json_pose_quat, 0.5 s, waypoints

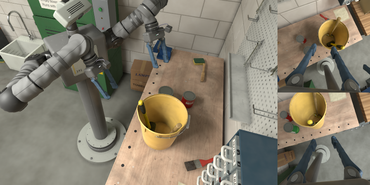R 447 -15 392, 38 22 -90, 49 -87 0, 58. L 478 264 457, 47 2 -88, 5 -100 1, 55. Camera 997 -255 1045, -53 39 -75, 58 81 1
{"right": {"position": [0.447, -0.015, 0.392], "rotation": [0.058, -0.943, -0.248, -0.216], "gripper": 0.058}, "left": {"position": [0.478, 0.264, 0.457], "rotation": [0.002, -0.970, -0.025, -0.243], "gripper": 0.055}}

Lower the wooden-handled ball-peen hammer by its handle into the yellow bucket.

{"right": {"position": [0.446, -0.015, 0.392]}, "left": {"position": [0.471, 0.268, 0.463], "rotation": [0.006, -0.971, -0.029, -0.239]}}
